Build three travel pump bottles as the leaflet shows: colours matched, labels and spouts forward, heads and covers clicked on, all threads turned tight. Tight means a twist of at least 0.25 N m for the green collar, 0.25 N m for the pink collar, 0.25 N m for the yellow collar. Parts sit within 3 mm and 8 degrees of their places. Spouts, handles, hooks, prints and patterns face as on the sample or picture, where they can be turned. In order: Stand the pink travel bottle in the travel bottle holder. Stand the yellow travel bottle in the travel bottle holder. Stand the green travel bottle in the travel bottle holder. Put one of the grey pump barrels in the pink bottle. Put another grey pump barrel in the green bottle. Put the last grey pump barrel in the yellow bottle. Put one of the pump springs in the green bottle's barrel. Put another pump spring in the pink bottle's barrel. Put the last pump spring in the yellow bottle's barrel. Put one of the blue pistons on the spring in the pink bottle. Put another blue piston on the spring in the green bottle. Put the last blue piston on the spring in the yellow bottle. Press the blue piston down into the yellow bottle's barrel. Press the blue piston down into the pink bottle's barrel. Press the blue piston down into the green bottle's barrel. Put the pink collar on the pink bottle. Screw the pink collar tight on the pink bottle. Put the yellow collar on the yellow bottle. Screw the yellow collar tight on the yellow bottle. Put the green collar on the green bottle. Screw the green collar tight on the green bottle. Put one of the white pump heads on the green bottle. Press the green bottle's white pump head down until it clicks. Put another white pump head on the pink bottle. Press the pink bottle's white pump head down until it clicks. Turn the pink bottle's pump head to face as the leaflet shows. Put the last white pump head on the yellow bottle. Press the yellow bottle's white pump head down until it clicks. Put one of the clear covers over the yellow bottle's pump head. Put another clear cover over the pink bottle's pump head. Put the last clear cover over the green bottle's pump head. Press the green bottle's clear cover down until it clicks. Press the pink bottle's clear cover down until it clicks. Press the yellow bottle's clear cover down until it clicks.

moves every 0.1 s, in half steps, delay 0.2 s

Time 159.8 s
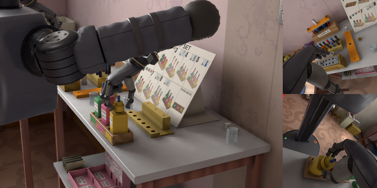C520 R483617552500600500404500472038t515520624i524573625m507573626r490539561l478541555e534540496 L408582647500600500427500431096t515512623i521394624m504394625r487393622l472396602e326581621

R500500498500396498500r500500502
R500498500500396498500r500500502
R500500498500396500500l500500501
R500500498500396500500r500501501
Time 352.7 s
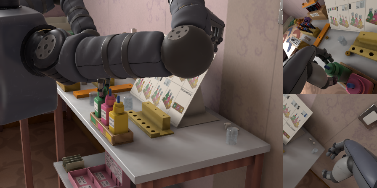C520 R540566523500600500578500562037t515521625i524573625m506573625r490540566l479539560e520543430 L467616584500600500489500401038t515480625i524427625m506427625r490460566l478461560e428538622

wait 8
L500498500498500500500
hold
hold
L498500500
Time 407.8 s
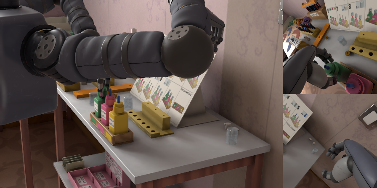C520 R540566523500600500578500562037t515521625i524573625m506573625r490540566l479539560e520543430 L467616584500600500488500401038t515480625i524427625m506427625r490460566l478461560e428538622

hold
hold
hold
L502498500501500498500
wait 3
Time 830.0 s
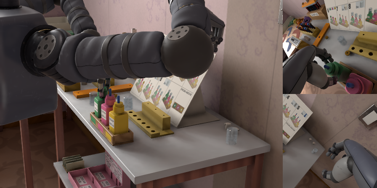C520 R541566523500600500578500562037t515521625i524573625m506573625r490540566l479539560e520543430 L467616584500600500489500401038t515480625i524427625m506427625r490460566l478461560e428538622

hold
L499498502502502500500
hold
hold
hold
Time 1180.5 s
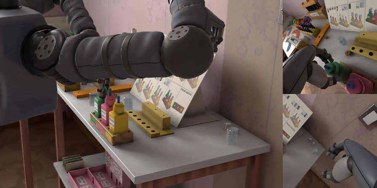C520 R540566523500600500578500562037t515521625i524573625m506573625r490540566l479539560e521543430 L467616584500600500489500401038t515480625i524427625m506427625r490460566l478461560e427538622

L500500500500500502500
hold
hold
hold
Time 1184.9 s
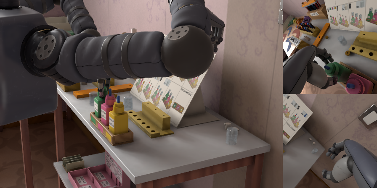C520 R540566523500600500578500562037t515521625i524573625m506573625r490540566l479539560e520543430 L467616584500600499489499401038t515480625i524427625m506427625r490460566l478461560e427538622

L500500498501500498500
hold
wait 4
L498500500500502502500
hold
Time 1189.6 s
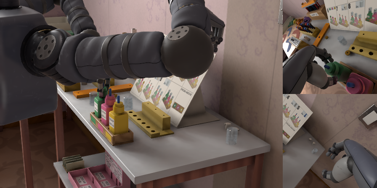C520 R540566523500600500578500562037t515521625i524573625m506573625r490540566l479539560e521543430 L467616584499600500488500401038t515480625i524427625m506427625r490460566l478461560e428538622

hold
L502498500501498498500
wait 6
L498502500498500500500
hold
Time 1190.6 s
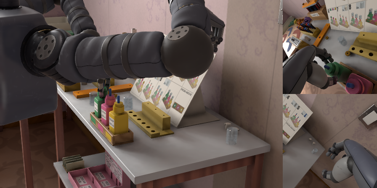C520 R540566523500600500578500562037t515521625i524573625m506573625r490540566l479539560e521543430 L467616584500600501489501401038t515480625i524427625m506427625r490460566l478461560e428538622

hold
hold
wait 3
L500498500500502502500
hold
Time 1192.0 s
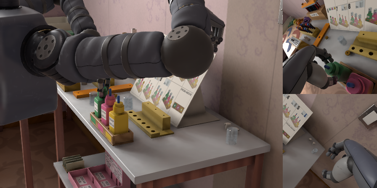C520 R540566523500600500578500562037t515521625i524573625m506573625r490540566l479539560e521543430 L467616584499600500488500401038t515480625i524427625m506427625r490460566l478461560e428538622

hold
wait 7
L499500502502502501500
hold
L500500500
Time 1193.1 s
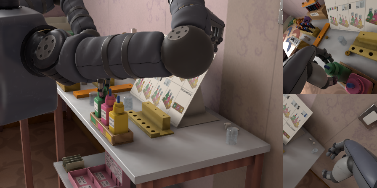C520 R540566523500600500578500562037t515521625i524573625m506573625r490540566l479539560e521543430 L467616584500600500489500401038t515480625i524427625m506427625r490460566l478461560e427538622

hold
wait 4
L500500500498500499500
L500500498498498499500
hold
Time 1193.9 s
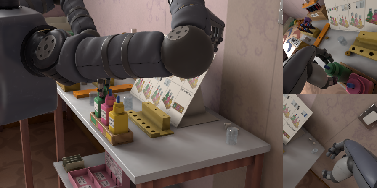C520 R540566523500600500578500562037t515521625i524573625m506573625r490540566l479539560e521543430 L467616584500600501488501401038t515480625i524427625m506427625r490460566l478461560e428538622

hold
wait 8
L499500502500502500500
hold
hold
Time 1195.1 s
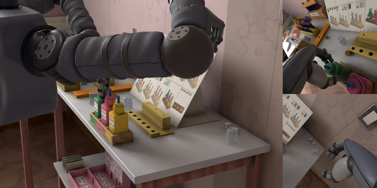C520 R540566523500600500578500562037t515521625i524573625m506573625r490540566l479539560e521543430 L467616584500600500489500401038t515480625i524427625m506427625r490460566l478461560e428538622

hold
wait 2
L500500500500500502500
L501500498500498502500
hold
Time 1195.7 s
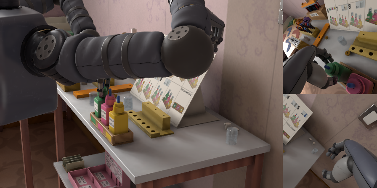C520 R540566523500600500578500562037t515521625i524573625m506573625r490540566l479539560e521543430 L467616584500600500488500401038t515480625i524427625m506427625r490460566l478461560e427538623

hold
hold
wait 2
L498498500
L499498502500502498500
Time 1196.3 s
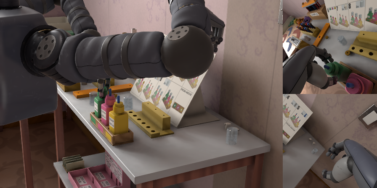C520 R540566523500600500578500562037t515521625i524573625m506573625r490540566l479539560e521543430 L467616584499600500489500401038t515480625i524427625m506427625r490460566l478461560e428538622

hold
hold
hold
hold
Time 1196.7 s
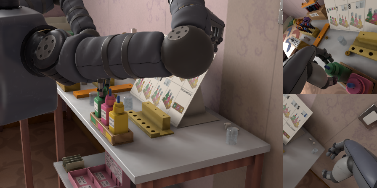C520 R540566523500600500578500562037t515521625i524573625m506573625r490540566l479539560e521543430 L467616584500600500488500401038t515480625i524427625m506427625r490460566l478461560e427538623

hold
hold
hold
L500502498500498500500
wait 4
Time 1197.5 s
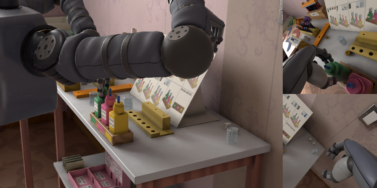C520 R540566523500600500578500562037t515521625i524573625m506573625r490540566l479539560e521543430 L467616584500600500489500401038t515480625i524427625m506427625r490460566l478461560e428538622

hold
hold
L500498500502502500500
hold
L500500500500500500500
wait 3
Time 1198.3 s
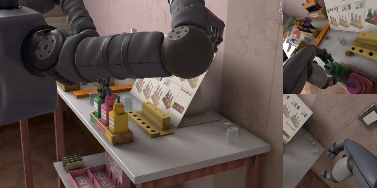C520 R540566523500600500578500562037t515521625i524573625m506573625r490540566l479539560e521543430 L467616584500600501488501401038t515480625i524427625m506427625r490460566l478461560e428538622

hold
hold
L499500502
hold
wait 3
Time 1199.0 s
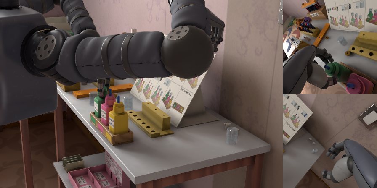C520 R540566523500600500578500562037t515521625i524573625m506573625r490540566l479539560e521543430 L467616584500600500488500401038t515480625i524427625m506427625r490460566l478461560e427538622

hold
L500500498
L500498498499500502500
hold
L500500500
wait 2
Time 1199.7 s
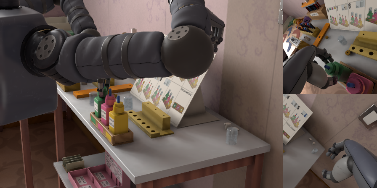C520 R540566523500600500578500562037t515521625i524573625m506573625r490540566l479539560e521543430 L467616584499600500488500401038t515480625i524427625m506427625r490460566l478461560e427538622

hold
hold
L500500500501498498500e501492498
hold
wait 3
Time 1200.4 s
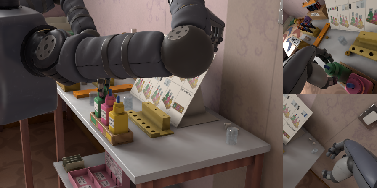C520 R540566523500600500578500562037t515521625i524573625m506573625r490540566l479539560e521543430 L467616584500600500489500401038t515480625i524427625m506427625r490460566l478461560e428537622

hold
L500500500500502500500
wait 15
L500500500498500500500
hold
hold
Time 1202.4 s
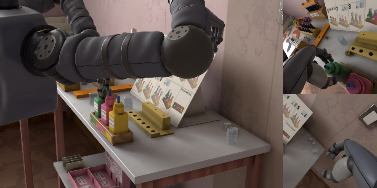C520 R540566523500600500578500562037t515521625i524573625m506573625r490540566l479539560e520543430 L467616584500600500488500401038t515480625i524427625m506427625r490460566l478461560e428537622

hold
hold
hold
L499500502
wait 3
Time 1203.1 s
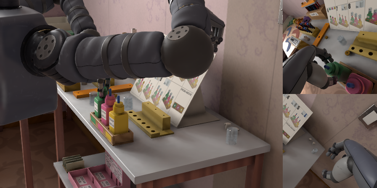C520 R540566523500600500578500562037t515521625i524573625m506573625r490540566l479539560e520543430 L467616584500600499488499401038t515480625i524427625m506427625r490460566l478461560e427537622

hold
L500498500502498500500
L500498498
hold
hold
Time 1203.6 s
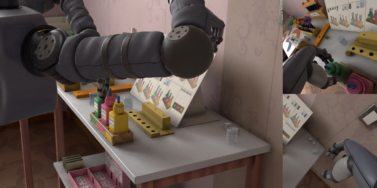C520 R540566523500600500578500562037t515521625i524573625m506573625r490540566l479539560e520543430 L467616584500600500489500401038t515480625i524427625m506427625r490460566l478461560e427537622

L500500500
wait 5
L500502500500502502500
hold
hold
hold
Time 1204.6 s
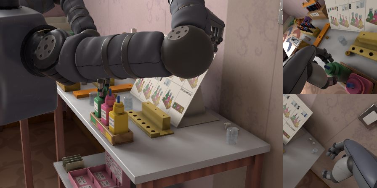C520 R540566523500600500578500562037t515521625i524573625m506573625r490540566l479539560e520543430 L467616584500600500489500401038t515480625i524427625m506427625r490460566l478461560e428537622

hold
hold
L498498500500500498500
hold
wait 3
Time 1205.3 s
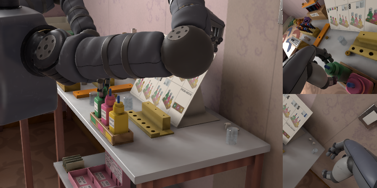C520 R540566523500600500578500562037t515521625i524573625m506573625r490540566l479539560e520543430 L467616584500600500488500401038t515480625i524427625m506427625r490460566l478461560e428537622

hold
hold
L500500500
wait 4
L500500500498498500500
hold
L500502500
hold
L500500500
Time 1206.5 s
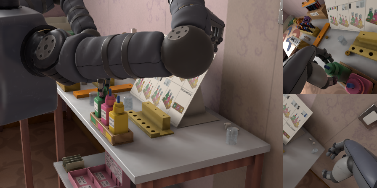C520 R540566523500600500578500562037t515521625i524573625m506573625r490540566l479539560e520543430 L467616584500600499489499401038t515480625i524427625m506427625r490460566l478461560e427537622

hold
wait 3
L500500500502502500500
L498498500
hold
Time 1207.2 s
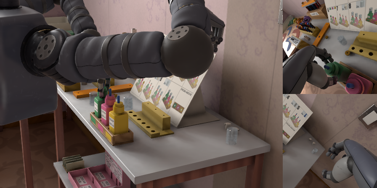C520 R540566523500600500578500562037t515521625i524573625m506573625r490540566l479539560e520543430 L467616584500600499489499401038t515480625i524427625m506427625r490460566l478461560e428538622

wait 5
L500502500
hold
L500500500
hold
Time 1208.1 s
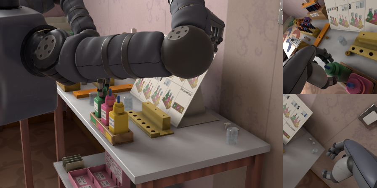C520 R540566523500600500578500562037t515521625i524573625m506573625r490540566l479539560e520543430 L467616584500600500488500401038t515480625i524427625m506427625r490460566l478461560e428537622

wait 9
L500498498500498500500
hold
L500500500
hold
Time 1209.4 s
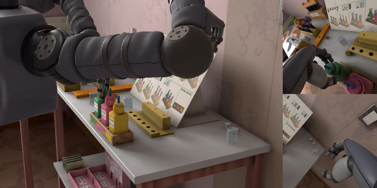C520 R540566523500600500578500562037t515521625i524573625m506573625r490540566l479539560e520543430 L467616584500600500489500401038t515480625i524427625m506427625r490460566l478461560e428537622

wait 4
L500500500498502499500
hold
hold
hold
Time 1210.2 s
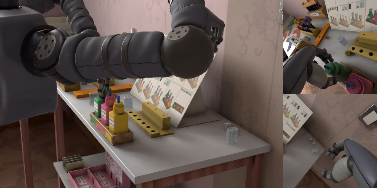C520 R541566523500600500578500562037t515521625i524573625m506573625r490540566l479539560e520543430 L467616584500600500489500401038t515480625i524427625m506427625r490460566l478461560e427537622

hold
L498500500502500501500
hold
hold
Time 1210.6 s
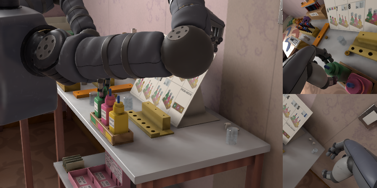C520 R540566523500600500578500562037t515521625i524573625m506573625r490540566l479539560e520543430 L467616584501600499488499401038t515480625i524427625m506427625r490460566l478461560e427538622

hold
hold
hold
L500500500
hold
hold
hold
L500500500
L502502500
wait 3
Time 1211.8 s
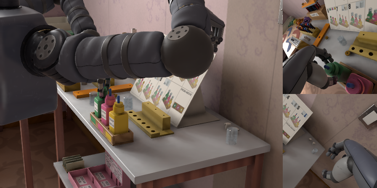C520 R540566523500600500578500562037t515521625i524573625m506573625r490540566l479539560e520543430 L467616584500600500488500401038t515480625i524427625m506427625r490460566l478461560e428538622

hold
hold
L498498500
L498498500500498500500
hold
L500498500
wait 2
